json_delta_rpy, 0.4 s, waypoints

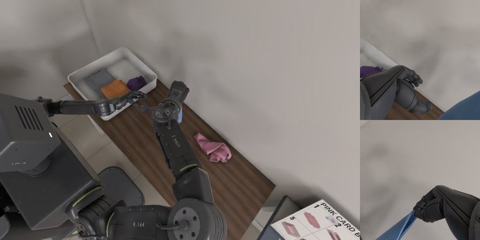R 534 -49 1248, 55 26 -80, 72 35 61, 0, tips 11 35 105, 19 44 106, 3 45 106, -11 38 102, -23 40 92. L 497 126 1004, 59 -77 -24, -80 -60 0, 44, tips 13 -11 105, 18 -67 105, 4 -68 105, -11 -69 102, -24 -70 92. Base. Camera 188 -304 1828, 40 24 -89, 70 -70 13

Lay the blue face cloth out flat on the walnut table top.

{"right": {"position": {"x": -5.3, "y": 1.8, "z": -8.5}, "rotation": {"roll": 4.0, "pitch": 7.4, "yaw": 12.2}, "thumb": {"thumb_x": 3.2, "thumb_y": 16.5, "thumb_z": -6.3}, "index": {"index_x": -1.4, "index_y": -8.7, "index_z": -3.3}, "middle": {"middle_x": 1.0, "middle_y": -7.0, "middle_z": -3.0}, "ring": {"ring_x": 0.0, "ring_y": 0.9, "ring_z": 0.0}, "little": {"little_x": 0.1, "little_y": 0.9, "little_z": 0.0}}, "left": {"position": {"x": 13.9, "y": 3.3, "z": -7.1}, "rotation": {"roll": 0.4, "pitch": 0.0, "yaw": -9.0}, "thumb": {"thumb_x": 0.1, "thumb_y": 0.2, "thumb_z": 0.0}, "index": {"index_x": 0.0, "index_y": 0.1, "index_z": 0.0}, "middle": {"middle_x": 0.0, "middle_y": -0.6, "middle_z": -0.7}, "ring": {"ring_x": 0.0, "ring_y": 0.1, "ring_z": 0.0}}}
